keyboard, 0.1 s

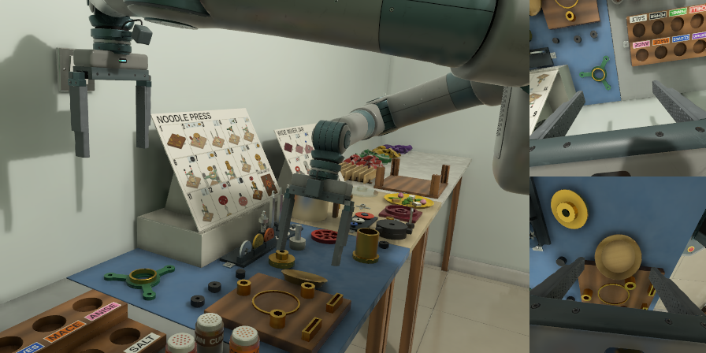R 114 369 899, -15 96 -24, 85 0 -53, 123. L -269 136 793, 0 100 0, -49 0 -87, 128. Base. Camera 449, 1 22 98, 100 -5 0

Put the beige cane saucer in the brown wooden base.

R> f4
